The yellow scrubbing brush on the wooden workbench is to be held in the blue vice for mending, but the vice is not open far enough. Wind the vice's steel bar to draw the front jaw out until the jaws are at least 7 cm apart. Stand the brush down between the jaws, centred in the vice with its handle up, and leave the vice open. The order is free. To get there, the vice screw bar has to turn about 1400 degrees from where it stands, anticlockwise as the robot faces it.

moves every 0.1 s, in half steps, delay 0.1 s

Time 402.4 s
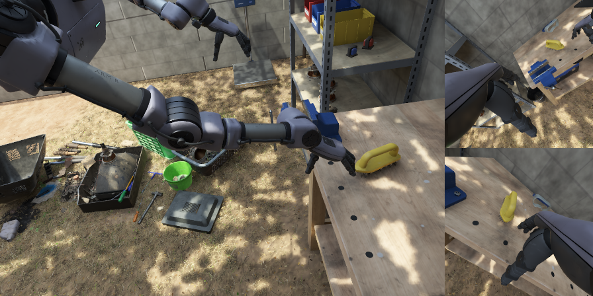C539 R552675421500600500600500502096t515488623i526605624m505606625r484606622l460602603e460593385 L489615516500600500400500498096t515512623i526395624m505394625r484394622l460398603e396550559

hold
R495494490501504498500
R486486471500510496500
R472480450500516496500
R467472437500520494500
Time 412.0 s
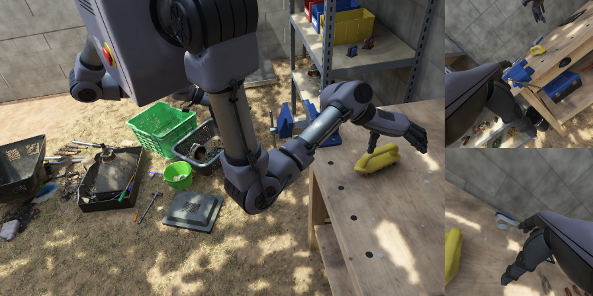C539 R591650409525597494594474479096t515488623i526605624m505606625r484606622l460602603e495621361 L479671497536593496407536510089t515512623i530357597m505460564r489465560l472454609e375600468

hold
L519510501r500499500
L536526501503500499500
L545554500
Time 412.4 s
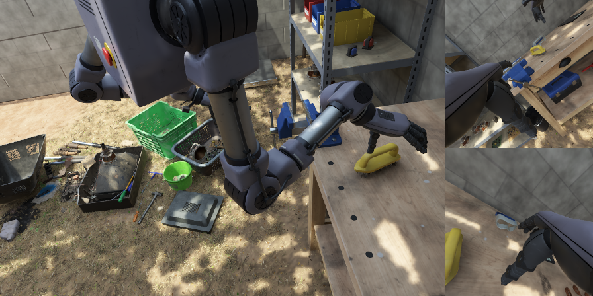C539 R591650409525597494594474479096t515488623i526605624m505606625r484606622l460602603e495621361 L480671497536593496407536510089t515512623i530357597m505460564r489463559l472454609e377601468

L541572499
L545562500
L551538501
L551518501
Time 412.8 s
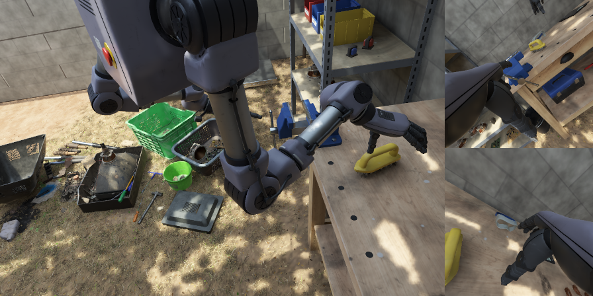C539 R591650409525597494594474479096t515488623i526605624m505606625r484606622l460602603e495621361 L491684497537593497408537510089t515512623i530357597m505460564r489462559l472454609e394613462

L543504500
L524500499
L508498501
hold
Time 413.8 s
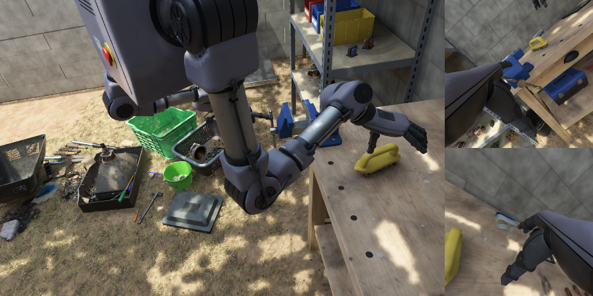C539 R591650409525597494594474479096t515488623i526605624m505606625r484606622l460602603e495621361 L498686497536593497407536510089t515512623i530357597m505460564r489462559l472454609e400616461

L519508557
L512524569
L506550573
L501574567500500500500
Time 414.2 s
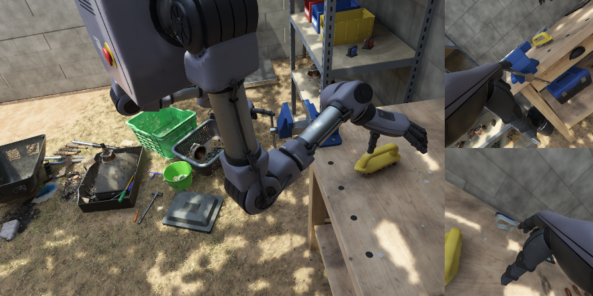C539 R591650409525597494594474479096t515488623i526605624m505606625r484606622l460602603e495621361 L501688507536593496408537510090t515512623i530356596m505460564r489462559l472454609e404616469

L500592543i499504505
L496604509i499507509
L496600466i499510511
L496590434i498512513
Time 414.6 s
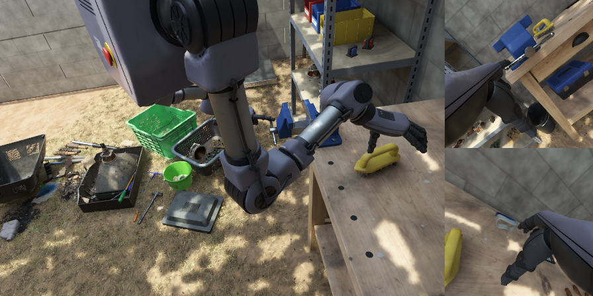C539 R591650410525597494594474479096t515488623i526605624m505606625r484606622l460602603e495621361 L502707516538592496408538510091t515512623i531354593m505460564r489462559l472454609e420617480

L495564403i499511512
L493532388i499510510
L492494385i499505505
L492460394i500498497
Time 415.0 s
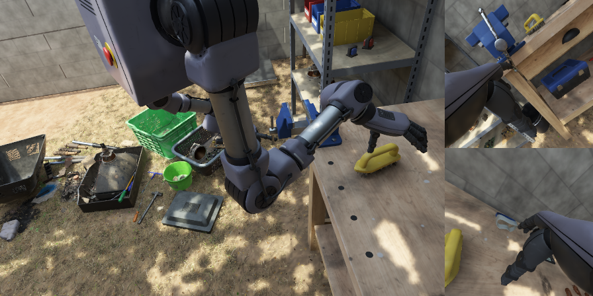C539 R591650410525597494594474479096t515488623i526605624m505606625r484606622l460602603e495621361 L502716501537593496408537509086t515512623i530363604m505460564r489462559l472454609e422619473

L500424425
L501400453i501491491
L504390495i502487487
L505392530
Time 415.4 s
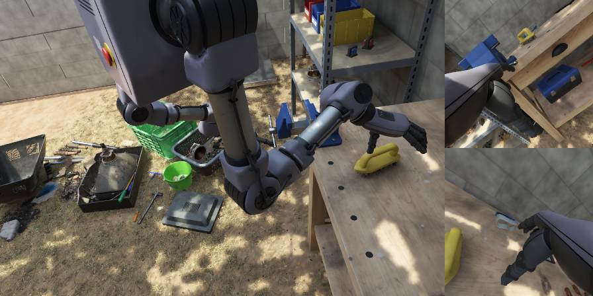C539 R591650409525597494594474479096t515488623i526605624m505606625r484606622l460602603e495621361 L500705485535593496407535510083t515512623i529369608m505460564r489462559l472454609e410619454

L508410568
L509434592i502488487
L509468609i502488487
L505502612i501489486
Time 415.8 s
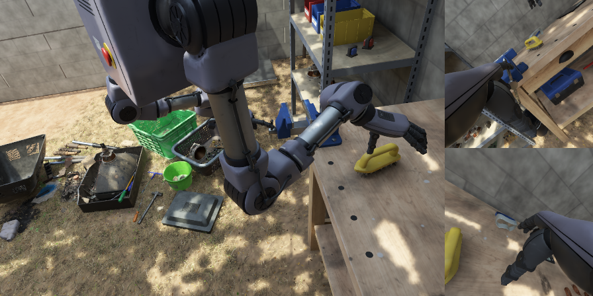C539 R591650409525597494594474479096t515488623i526605624m505606625r484606622l460602603e495621361 L500688498535593496407535512088t515512623i530359599m505460564r489462559l472454609e403616464

L502542598i501491487
L500572577i500497494
L501592541i500498496
L499600508i499504507
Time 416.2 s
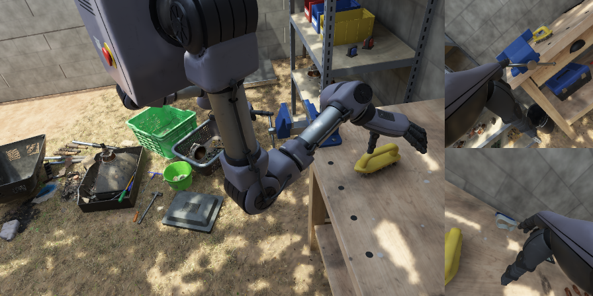C539 R591650409525597494594474479096t515488623i526605624m505606625r484606622l460602603e495621361 L500698515537593496408537512094t515512623i532348583m505460564r489462559l472454609e412616479

L498596467i499510515
L497584432i499510515
L496562402i499510515
L494532384i499511514
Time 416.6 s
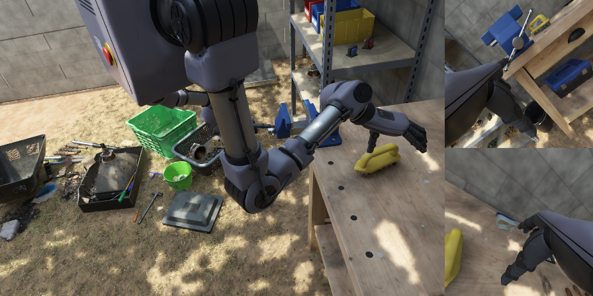C539 R591650410525597494594474479096t515488623i526605624m505606625r484606622l460602603e495621361 L500714509538592496408538509092t515512623i531352590m505460564r489462559l472454609e422619477

L494492379i499511512
L496458391i498512512
L500422423i499505505
L503398458i501493494
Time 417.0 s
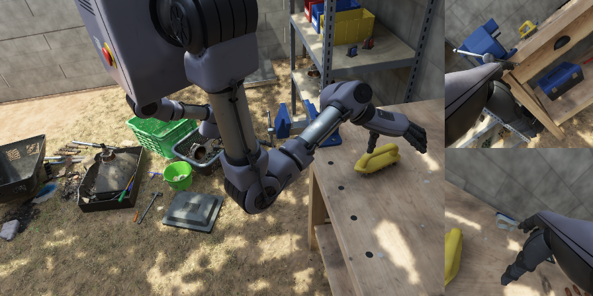C539 R591650409525597494594474479096t515488623i526605624m505606625r484606622l460602603e495621361 L499713490536593496407536509084t515512623i529367606m505460564r489462559l472454609e415620462

L503390499i502487488
L506392535i502486488
L508410572i502487488
L511432599i502487488
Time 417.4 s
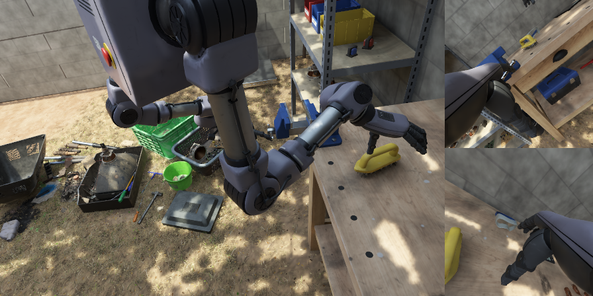C539 R591650409525597494594474479096t515488623i526605624m505606625r484606622l460602603e495621361 L498695487535594496407535511083t515512623i529369609m505460564r489462559l472454609e404617452

L512470612i502487487
L508506611i502488487
L501546595
L499574575i501496493
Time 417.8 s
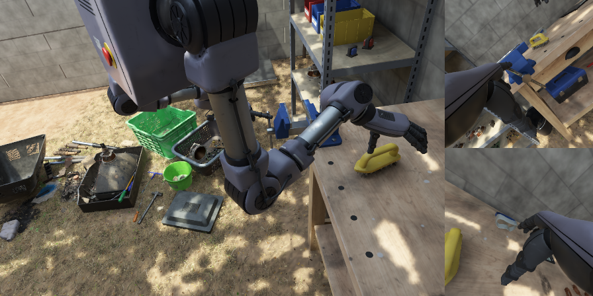C539 R591650409525597494594474479096t515488623i526605624m505606625r484606622l460602603e495621361 L499690509536593496408536512091t515512623i531353593m505460564r489462559l472454609e405615474

L500592539i500497495
L498602506i500501501
L498598463i499510514
L496582429i499510515
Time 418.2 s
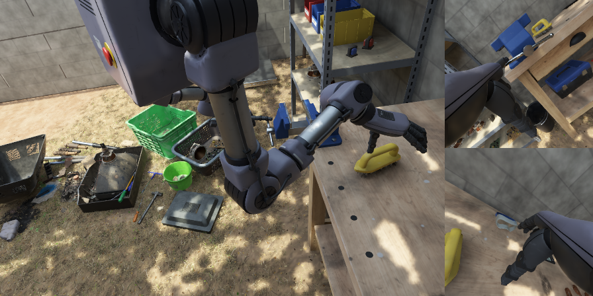C539 R591650410525597494594474479096t515488623i526605624m505606625r484606622l460602603e495621361 L499706516538592496408538511094t515512623i532347582m505460564r489462559l472454609e415617480

L494556401i499511515
L494530384i498512514
L493488381i499512512
L494454395i499509510
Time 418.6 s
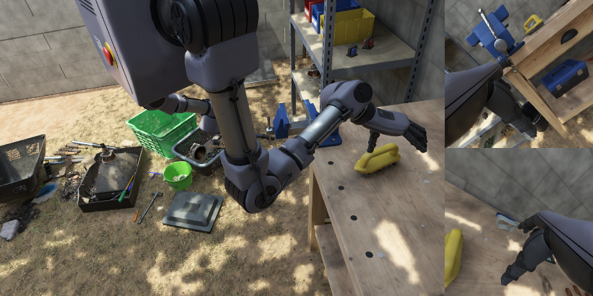C539 R591650410525597494594474479096t515488623i526605624m505606625r484606622l460602603e495621361 L498716498537593496407537508087t515512623i530361601m505460564r489462559l472454609e417619467

L500420429i500499500
L503398465i501490491
L503392503i502487488
L506394539
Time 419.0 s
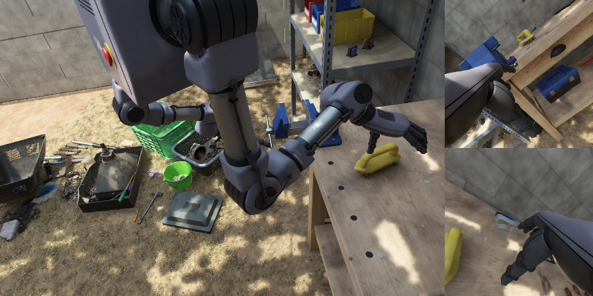C539 R591650409525597494594474479096t515488623i526605624m505606625r484606622l460602603e495621361 L497701485535594496407535510082t515512623i529370610m505460564r489462559l472454609e404617452

L507412574i502487487
L509438598
L509474613i501490489
L507508612i501490489
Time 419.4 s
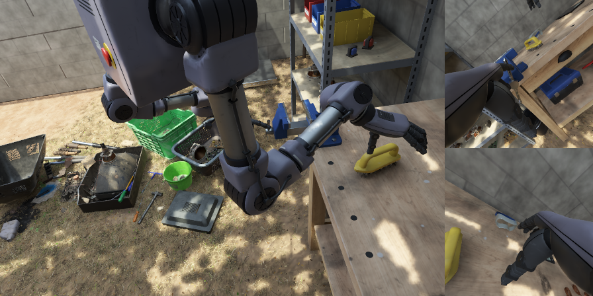C539 R591650409525597494594474479096t515488623i526605624m505606625r484606622l460602603e495621361 L497688498535593496407536512087t515512623i530361602m505460564r489462559l472454609e400615465

L501546595i501492489
L498576570i501495492
L497596535i500499498
L497602501i499507509
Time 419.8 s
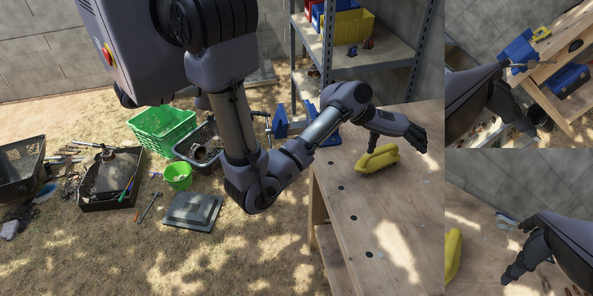C539 R591650409525597494594474479096t515488623i526605624m505606625r484606622l460602603e495621361 L497698515537593496408537512093t515512623i531349585m505460564r489462559l472454609e410616479

L496596460i499511515
L494582427i499511515
L493556398i499510512
L494526384i499508510
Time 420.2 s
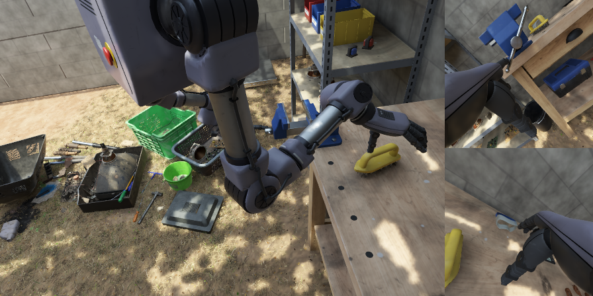C539 R591650410525597494594474479096t515488623i526605624m505606625r484606622l460602603e495621361 L498715508538592496408538508090t515512623i531355593m505460564r489462559l472454609e420618476

L492486383i499505507
L495450397i499505506
L501416432i500500501
L502396467i501491490
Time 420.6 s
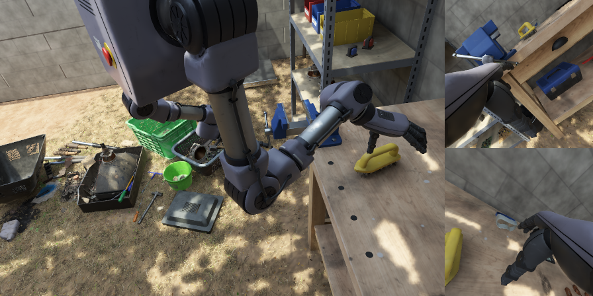C539 R591650409525597494594474479096t515488623i526605624m505606625r484606622l460602603e495621361 L496711487536593496407536509084t515512623i529367607m505460564r489462559l472454609e408618457

L502392505
L504398538i501489489
L507414563i502488487
L508440572i502488487
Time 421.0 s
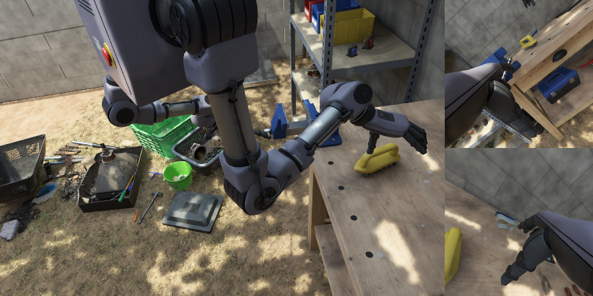C539 R591650409525597494594474479096t515488623i526605624m505606625r484606622l460602603e495621361 L495694488535594496407535511085t515512623i529366606m505460564r489462559l472454609e401616453

L507464565i502488486
L502482548i501490486
L490490524i501492488
L474496505i500497495
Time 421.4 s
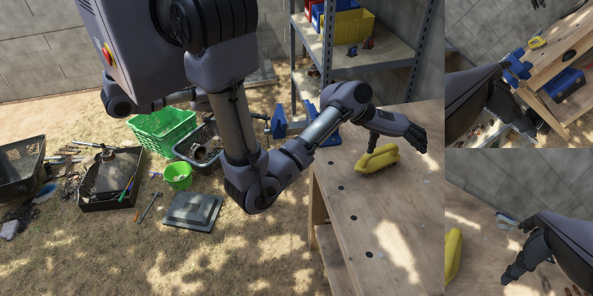C539 R591650409525597494594474479096t515488623i526605624m505606625r484606622l460602603e495621361 L496686500536593496407536511091t515512623i531353592m505460564r489462559l472454609e398614463

L457498494i499504506
L453500494i499507510
L467500498i499506509
hold
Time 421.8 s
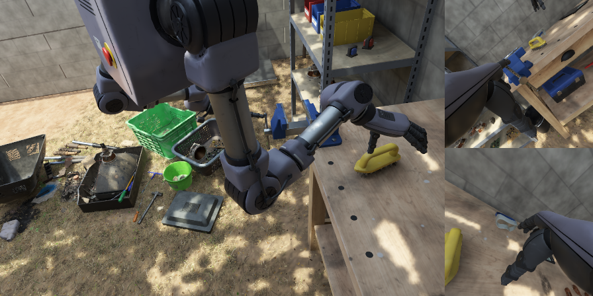C539 R591650409525597494594474479096t515488623i526605624m505606625r484606622l460602603e495621361 L487686500536593497407536510090t515512623i531354594m505460564r489462559l472454609e389610466

Li500502502
Li500501501
L498496499t500498500i498515514m500502517r501503516l497487502
L496476499499502502500t500495501i495548528m500475553r499481552l492462500
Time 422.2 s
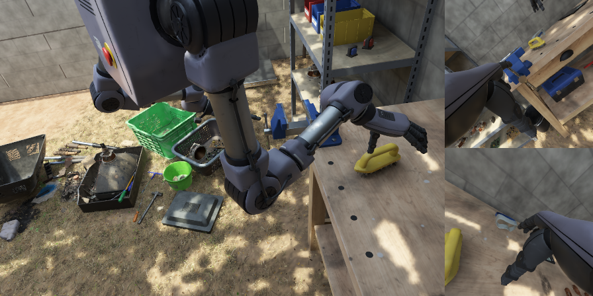C539 R591650409525597494594474479096t515488623i526605624m505606625r484606622l460602603e495621361 L487686500536593497408537510089t515512623i530357597m505460564r489462559l472454609e389610466

L492452499500502504500t500492501i495549525m500454558r497452560l492463499
L492426499502504507500t500491501i496538513m500454539l494473497
L496404499501506509500t500490500i498519502r497467513
L514396497501506509500t500489500i499507500
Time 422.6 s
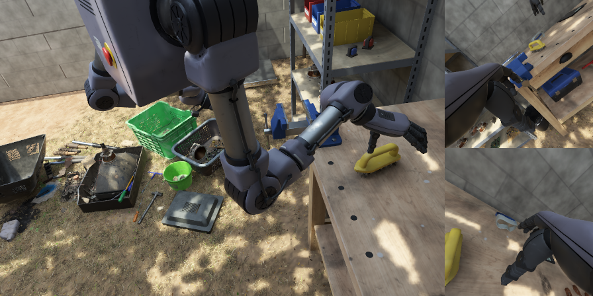C539 R591650409525597494594474479096t515488623i526605624m505606625r484606622l460602603e495621361 L486677499534594496407534512075t515504624i525406625m505423624r487425621l465421612e385607466

L533394494501506509500t500495500i500501500m500499500l499496498
L554406489501506509500t500490501i499507501m500503500l499496498
L569414488503508510500t500497500i500502500m500500501l499494498
L582422489503508510500t500496500i500502500m500501500l499496498
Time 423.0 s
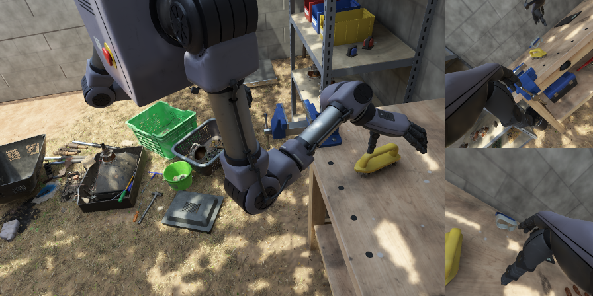C539 R591650409525597494594474479096t515488623i526605624m505606625r484606622l460602603e495621361 L491656498527596495405527516064t515494625i524414625m505416625r486416622l465419611e385607468

L587428487501506509500i500498500m500498500l499497499
L587434487501506509500l499497499
L582440487502506507500m500499500
L566450490502504507500
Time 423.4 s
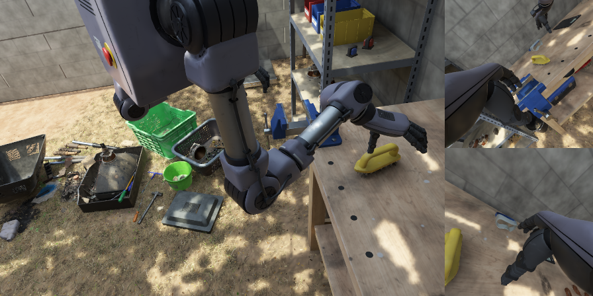C539 R591650409525597494594474479096t515488623i526605624m505606625r484606622l460602603e495621361 L508641496521598496405521521060t515490625i524416625m505416625r486415622l465419611e411619460

L546466492502504505500
L523482496501502503500t500501500
hold
hold
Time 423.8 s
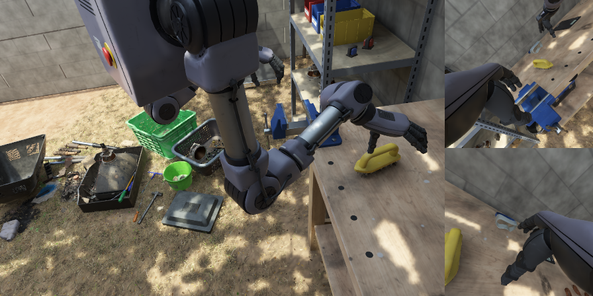C539 R591650409525597494594474479096t515488623i526605624m505606625r484606622l460602603e495621361 L518633494517598496405518524060t515490625i524415626m505416625r486415622l465418611e432621455

hold
hold
B500500499
B500502494
B500504484
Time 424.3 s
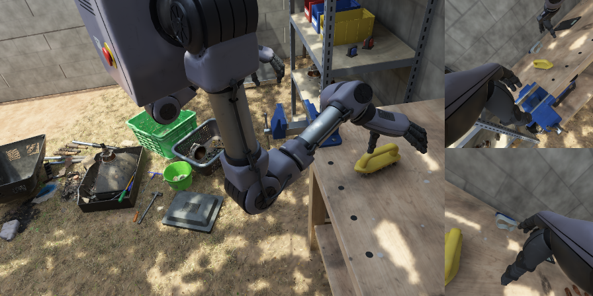C539 R591650409525597494594474479096t515488623i526605624m505606625r484606622l460602603e494621361 L518633494517598496405518524061t515491625i524415626m505416625r486415622l465418611e433621455

B501506472
B502508461
B503510449
B504512440
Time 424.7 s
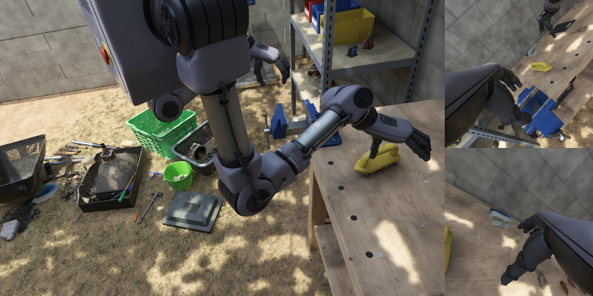C539 R590650400525597492592474471096t515488623i526605624m505606625r484606622l460602603e489621359 L525633490517598495407518532061t515491625i524415626m505416625r486415622l465418611e437621460

B504514432
B504516425
B505516422
B505517417
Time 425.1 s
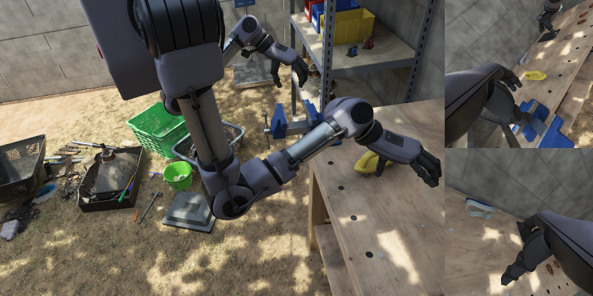C539 R586650381523597488586474456096t515488623i526605624m505606625r484606622l460602603e480621359 L537633482516598492414518547061t515491625i524415626m505416625r486415622l465418611e444621466

B505517416
B505517419
B505517421
B505516425
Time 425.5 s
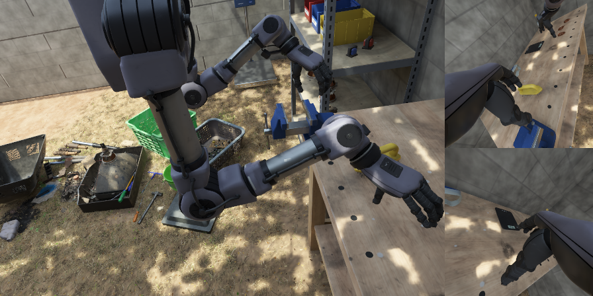C539 R574650358519597483573474437096t515488623i526605624m505606625r484606622l460602603e467621360 L551633467513598489427517566061t515491625i524415626m505416625r486415622l465418611e457621473

B504514429
B503512439
B503511447
B502509459
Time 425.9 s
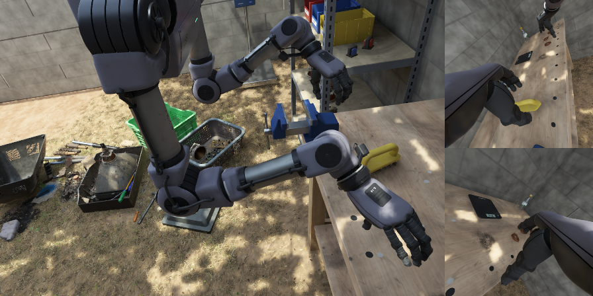C539 R559650338515597479557474422096t515488623i526605624m505606625r484606622l460602603e454621365 L560633450511598486444518581061t515491625i524415626m505416625r486415622l465418611e471621477

B502506469
B501504480
hold
hold
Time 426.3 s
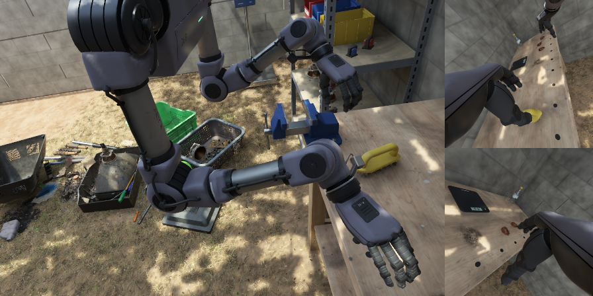C539 R553650332514597478551474418096t515488623i526605624m505606625r484606622l460602603e451621367 L563633444509598485450518585061t515491625i524415626m505416625r486415622l465418611e475621477

hold
L500500500
hold
hold
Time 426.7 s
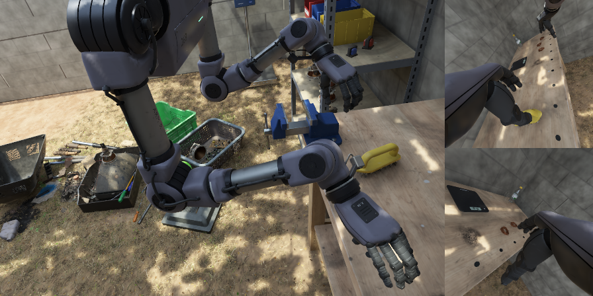C539 R553650333514597478551474418096t515488623i526605624m505606625r484606622l460602603e451621367 L563633444509598485450518585061t515491625i524415626m505416625r486415622l465418611e475621478

L503502499
L519508497500506504500
L540514496503512508500
L565522493506518513500
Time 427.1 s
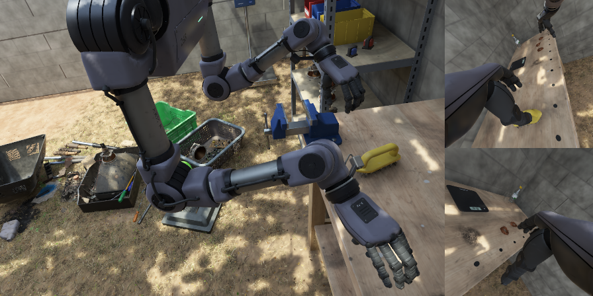C539 R553650333513597478551474418096t515488623i526605624m505606625r484606622l460602603e451621367 L565634444507599485452516586061t515491625i524415626m505416625r486415622l465418611e477621478

L579530490507522516500
L586536489507526516500
L586538489508524514500
L582540489508522514500
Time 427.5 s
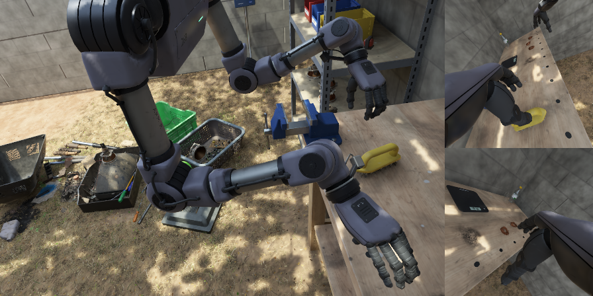C539 R553650333514597478551474418096t515488623i526605624m505606625r484606622l460602603e451621368 L581641442494599490466508594061t515491625i524415626m505416625r486415622l465418611e499618479

L577546490508520512500
L564552491507514509500
L546558492505508504500
L527554496502504501500
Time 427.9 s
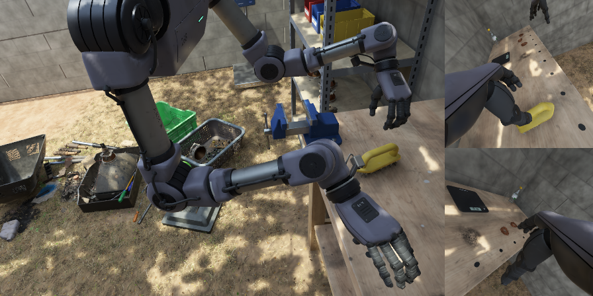C539 R553650333514597478551474418096t515488623i526605624m505606625r484606622l460602603e451621368 L595651440485599496477500597061t515491625i524415626m505416625r486415622l465418611e519609474

L516542498
L507524498
L502510501
hold
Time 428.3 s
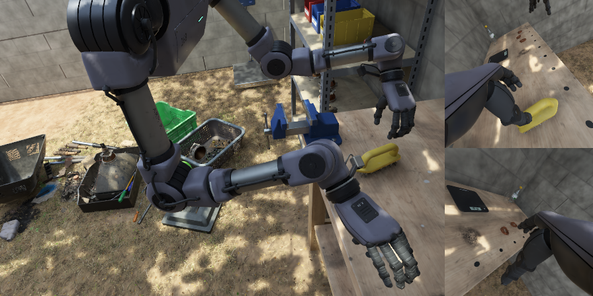C539 R553650333514597478551474418096t515488623i526605624m505606625r484606622l460602603e451621368 L598658440485599496479500598061t515491625i524415626m505416625r486415622l465418611e524606473

hold
hold
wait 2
L501520498t500497500i500503500m500504500r500503500
L501540498t500495500i500505500m500505500r500505500l500500498
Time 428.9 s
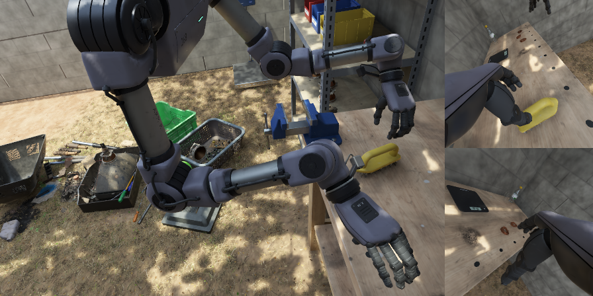C539 R553650333514597478551474418096t515488623i526605624m505606625r484606622l460602603e451621367 L598658440485599497478500598061t515491625i524415626m505416625r486415622l465418611e524606473

L500562500m500505500l501503498
L502570501t500496500i500505500m500505500r500505500l501505498
L502568501t500496500i500505500m500504500r500505500l500501499
L500556500t500496500l500502500
